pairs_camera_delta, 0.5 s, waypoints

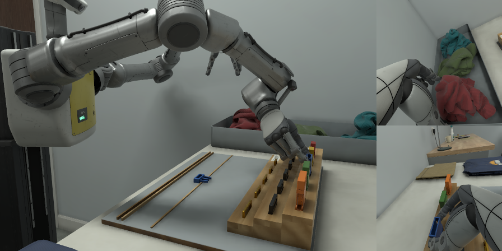R 280 79 740, 61 77 -17, -47 19 -86, 23, tips 14 21 134, 17 71 135, 7 49 67, -11 46 60. L 142 -219 1290, 0 98 19, -100 -1 3, 104, tips 9 10 133, 25 -112 135, 6 -113 135, -11 -113 131. Base. Camera 329, 0 -98 -19

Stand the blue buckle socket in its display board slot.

R: position x=+0 y=+14 z=+3 grip=-15 thumb thumb_x=-2 thumb_y=+10 thumb_z=-2 index index_x=+0 index_y=-9 index_z=-2 middle middle_x=+0 middle_y=+0 middle_z=+1 ring ring_x=+0 ring_y=-1 ring_z=+1 | L: position x=+0 y=+0 z=+0 rotation rx=+0.1 ry=+0.0 rz=+0.0
